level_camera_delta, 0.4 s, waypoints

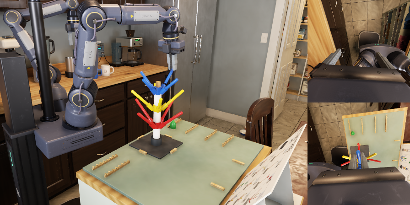R 89 218 1094, 11 99 13, 77 0 -64, 11. L -460 173 1493, 0 100 0, 67 0 -74, 110. Base. Camera 580, 1 33 94, 100 -2 0

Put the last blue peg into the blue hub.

R492507494501500500489 L500500500 B500500500
